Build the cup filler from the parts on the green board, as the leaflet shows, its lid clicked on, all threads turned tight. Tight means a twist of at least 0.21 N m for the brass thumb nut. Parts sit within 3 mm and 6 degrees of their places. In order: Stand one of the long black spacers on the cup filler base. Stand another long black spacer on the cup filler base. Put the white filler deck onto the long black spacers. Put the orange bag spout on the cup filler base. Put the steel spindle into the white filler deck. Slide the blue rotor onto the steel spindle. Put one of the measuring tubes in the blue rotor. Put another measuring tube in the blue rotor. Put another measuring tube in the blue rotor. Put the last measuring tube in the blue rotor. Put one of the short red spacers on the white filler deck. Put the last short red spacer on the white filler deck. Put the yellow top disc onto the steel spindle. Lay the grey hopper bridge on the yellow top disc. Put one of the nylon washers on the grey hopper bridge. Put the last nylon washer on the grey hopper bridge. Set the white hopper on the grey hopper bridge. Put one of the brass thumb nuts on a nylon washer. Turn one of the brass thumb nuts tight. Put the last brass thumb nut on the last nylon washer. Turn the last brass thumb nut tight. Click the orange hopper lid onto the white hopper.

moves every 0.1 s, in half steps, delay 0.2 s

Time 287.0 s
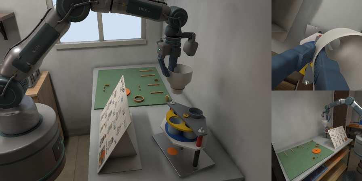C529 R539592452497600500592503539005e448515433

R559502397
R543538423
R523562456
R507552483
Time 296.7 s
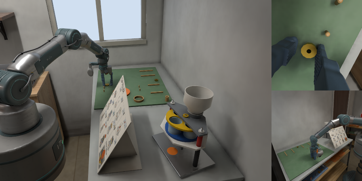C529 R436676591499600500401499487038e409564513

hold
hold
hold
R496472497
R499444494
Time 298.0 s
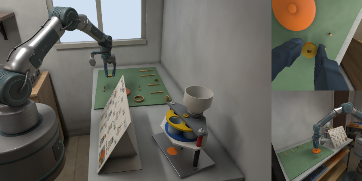C529 R449647570499600500401499484029e415530495

R568450392498496500500
R569450391498496500500
R570450391498496500500
R569450391498496500500
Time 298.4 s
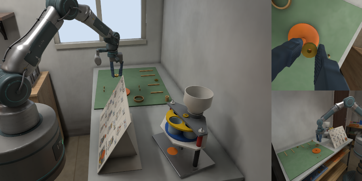C529 R464636548499600500402499481029e420517480

R569450392498496500500
R571450390498496500500
R569450390498496498500
R568450391498496500500
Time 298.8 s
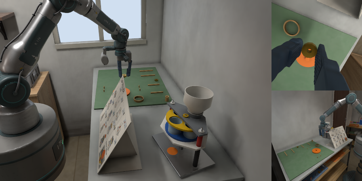C529 R479626526499600500402499478029e424509466

R569448391498494500500
R570450392
R569450392501496498500
R568450392500496500500
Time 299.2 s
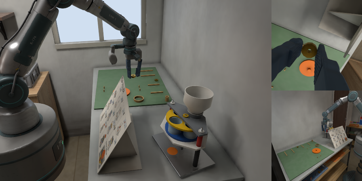C529 R493616503499600500403499475029e426504453

R569450392498496499500
R568450393498496499500
R567450392499496498500
R568450391499496498500
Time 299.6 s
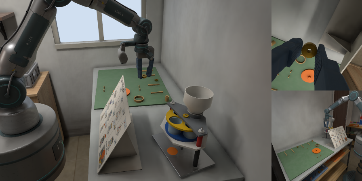C529 R508606481499600501404499472029e430502443

R570454390498496499500
R569458390498496499500
R570462390498496499500
R569466390498496499500
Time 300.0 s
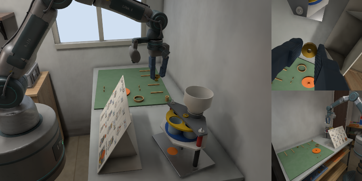C529 R523596459499600501405499469029e436505433

R570474389498496499500
R571482389499496497500
R570496389501496498500
R569514389501496498500
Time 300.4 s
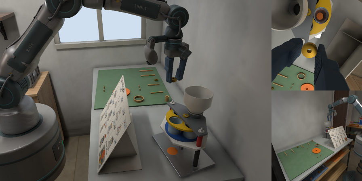C529 R538590435498600500406499466029e447512424

R564542398498496499500
R556568410498496499500
R542594437
R526606459499498497500
